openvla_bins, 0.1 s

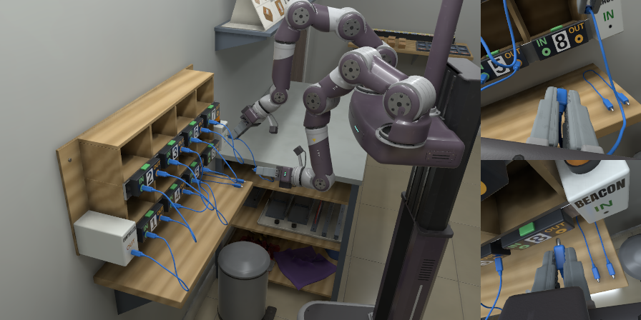R -20 -92 1584, -69 62 38, 40 -11 91, 12. L 72 38 1500, -88 -12 45, 44 8 89, 12. Base. Camera 902, 3 -87 -48

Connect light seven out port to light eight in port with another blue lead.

128 114 118 117 121 128 0 111 125 132 123 117 128 0 128 128 128
